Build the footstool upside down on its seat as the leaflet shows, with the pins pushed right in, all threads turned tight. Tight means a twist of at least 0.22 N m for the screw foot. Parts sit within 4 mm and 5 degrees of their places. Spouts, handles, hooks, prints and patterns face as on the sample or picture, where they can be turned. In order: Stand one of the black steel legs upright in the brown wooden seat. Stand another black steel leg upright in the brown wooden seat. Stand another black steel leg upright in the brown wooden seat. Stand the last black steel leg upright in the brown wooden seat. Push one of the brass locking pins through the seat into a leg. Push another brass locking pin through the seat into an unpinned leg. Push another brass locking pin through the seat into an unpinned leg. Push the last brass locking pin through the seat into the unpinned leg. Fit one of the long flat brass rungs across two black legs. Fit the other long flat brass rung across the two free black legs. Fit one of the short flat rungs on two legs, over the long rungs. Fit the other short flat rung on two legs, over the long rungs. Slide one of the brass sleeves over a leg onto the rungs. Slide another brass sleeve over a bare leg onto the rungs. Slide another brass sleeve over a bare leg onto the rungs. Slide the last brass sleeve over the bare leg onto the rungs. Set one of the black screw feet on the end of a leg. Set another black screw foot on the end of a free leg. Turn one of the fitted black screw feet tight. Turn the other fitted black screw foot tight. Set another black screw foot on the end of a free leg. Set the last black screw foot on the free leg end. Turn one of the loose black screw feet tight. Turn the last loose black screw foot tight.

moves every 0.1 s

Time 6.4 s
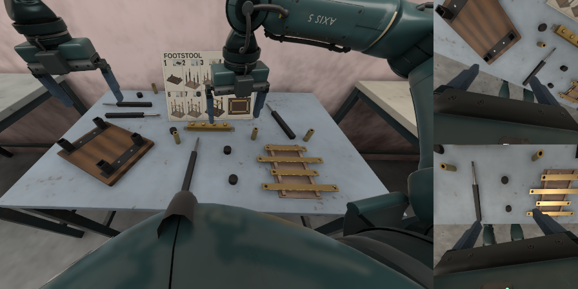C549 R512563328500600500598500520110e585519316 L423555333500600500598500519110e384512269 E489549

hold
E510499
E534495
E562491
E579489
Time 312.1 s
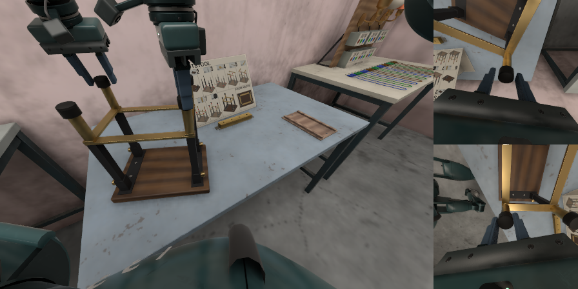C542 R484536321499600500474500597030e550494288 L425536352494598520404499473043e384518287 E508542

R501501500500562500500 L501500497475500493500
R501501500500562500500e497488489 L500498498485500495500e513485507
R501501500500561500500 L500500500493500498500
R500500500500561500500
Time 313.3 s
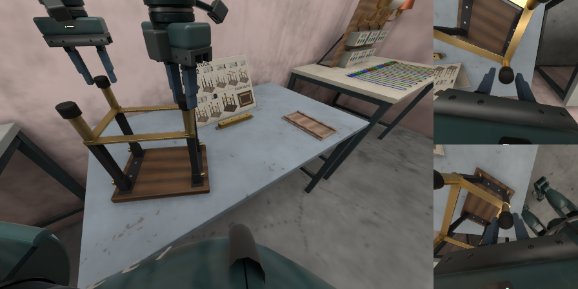C542 R483536321498600500578501437030e548488283 L425536351499600501404499473043e390511291 E508542

R500500500500562500500e499500500
R500500500500558500500
R500500500500537500500
R500500500500515499500
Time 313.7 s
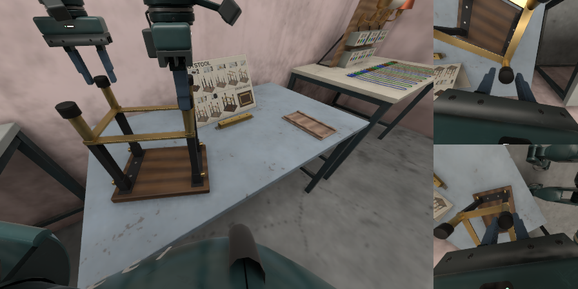C542 R483536321498600500512500401030e547487282 L425536351499600501404499473043e391511291 E508542

hold
R500500500
R500500500500500500510 L500500500499496499496
R500500500500500500509 L500500500499477500500e501491495
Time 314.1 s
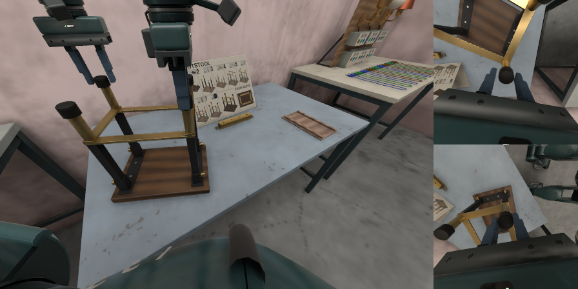C542 R483536321499600500511500401030e547487282 L425536351500600500404500472039e391511291 E508542

R500500500500496500500 L500500500500456500500
R500500499500475500500 L500499500501444500500e500491495
R500500500500453500500 L500501500500442500500
R500500500500440500500 L500501500500442500500
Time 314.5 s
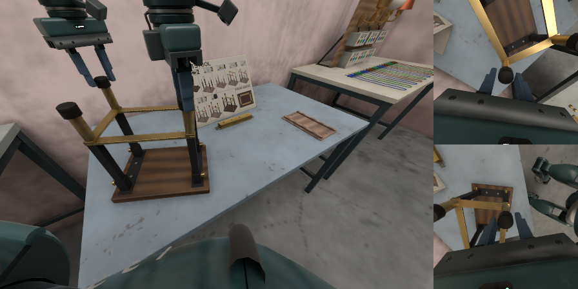C542 R483537321498600500552501415039e548489284 L425536351500600500454500411039e391508289 E508542

R500501500500437500500e504513511 L500500500500442500500e502495497
R500500500500437500500 L500499500500442500500
R501500500500438500500 L500499500500442500500e502493497
R501500500500438500500 L500500500500442500500
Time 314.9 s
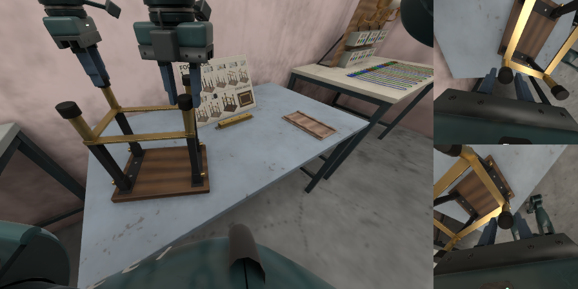C542 R484536321498600500597502477039e550494289 L425536351500600500525500403039e391506288 E508542

R500500500500437500500e502510508 L500500500500442500500e501494497
R499500500500437500500 L500500500500442500500
R500500500501437500500 L500500500500442500500e502493497
R500501500501437500500 L500501500500442500500
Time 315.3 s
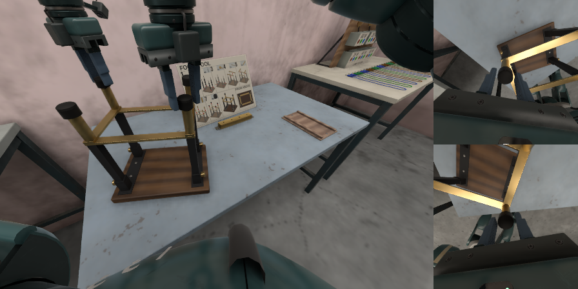C542 R484537321498600500572501570039e551499292 L425536351499600500592501462039e392504287 E508542

R500500500500437500500e499510506 L500500500500442500500
R499500500500437499500 L500500500500442500500
R499500500500437500500e498506503 L500499500500442499500
R500500500500437500500e500501500 L500500500500442499500
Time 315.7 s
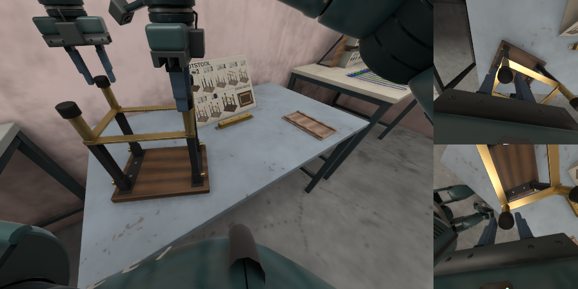C542 R483536321498600500490500599039e551503294 L425536351500600500591500542039e392502286 E508542

R501500501500437500500 L500500500500442500500
R500500501501437500500e500500500 L500500500500442500500e503492497
R499500500500437500500e500499500 L500500500500442500500
R500499499500437500500e500497499 L500500500500442500500
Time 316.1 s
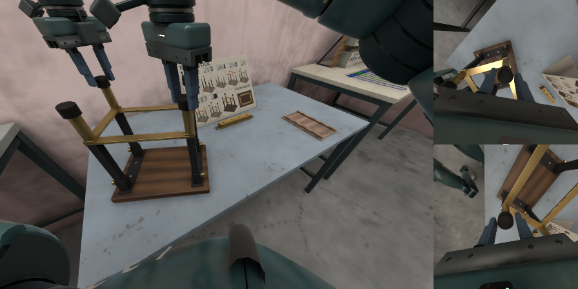C542 R483536321498600500416499554039e551503295 L425536351500600500530500595039e394499285 E508542

R500500500500437500500e499499499 L500500500500442500500e500501501
R500501501501437500500e499501500 L500500500500442500500
R499500500500437500500e499499499 L499500500500445500500
R499500499500437500500 L500500500500464500500e500499500
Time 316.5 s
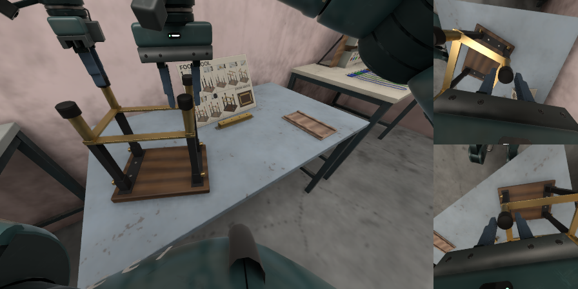C542 R483536321498600499402498479039e550503294 L425536351499600500461500592039e394498284 E508542

R500500500500442500495 L500500500500486500495
R500501500500462500500
R500500500500484500495 L500500500500500500495
R500499499500497500495
